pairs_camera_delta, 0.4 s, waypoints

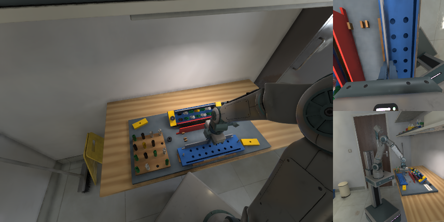R 226 159 659, 1 64 77, 23 74 -63, 4. Base. Head 40 50. Camera 672, 0 -64 -77

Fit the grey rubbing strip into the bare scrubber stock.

position x=+1 y=+5 z=+6 rotation rx=+0.0 ry=+0.0 rz=+0.2 grip=-4 | base forward=+0 left=+0 turn_left=+0.0 | head pan=-0.2 tilt=+0.0
